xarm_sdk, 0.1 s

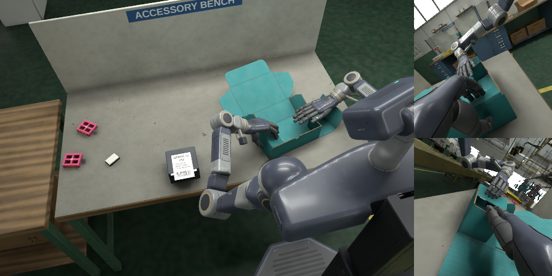R 510 -142 13, -21 35 -91, -9 92 37, 27, tips 48 106 74, 26 143 97, 4 153 102, -17 145 97, -40 123 85. L 445 99 66, -13 -33 -94, -18 94 -30, 48, tips 15 -24 123, 21 -85 125, 4 -90 125, -12 -87 121, -27 -76 109. Base. Camera -312 444 1172, 60 -8 -79, -22 -97 -6
right.set_servo_cartesian([510.2, -141.7, 12.6, 157.8, -9.4, -170.6])
right.set_gripper_position(240)
right.move_thumb(47.9, 106.0, 74.2)
right.move_index(26.3, 142.9, 97.2)
right.move_middle(4.4, 153.1, 101.9)
right.move_ring(-17.2, 145.2, 97.2)
right.move_little(-40.2, 122.9, 84.9)
left.set_servo_cartesian([445.3, 99.0, 66.2, -162.0, -10.3, -172.7])
left.set_gripper_position(429)
left.move_thumb(15.5, -23.8, 123.3)
left.move_index(21.1, -84.6, 125.1)
left.move_middle(4.1, -89.8, 124.7)
left.move_ring(-12.1, -87.4, 121.1)
left.move_little(-26.6, -76.3, 109.2)
base.move(0.0, 0.0, 0.0)

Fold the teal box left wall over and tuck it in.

right.set_servo_cartesian([509.1, -142.6, 1.5, 159.1, -8.9, -170.4])
right.set_gripper_position(280)
right.move_thumb(49.5, 101.7, 80.2)
right.move_ring(-17.2, 145.3, 97.1)
right.move_little(-40.3, 122.8, 85.0)
left.set_servo_cartesian([441.8, 105.6, 38.1, -167.9, -14.9, -172.5])
left.set_gripper_position(299)
left.move_thumb(15.5, -24.3, 123.1)
left.move_index(20.7, -73.5, 124.4)
left.move_middle(3.9, -75.8, 124.8)
left.move_ring(-12.1, -85.7, 121.2)
left.move_little(-27.4, -75.4, 109.4)
base.move(-0.1, 0.0, 0.0)
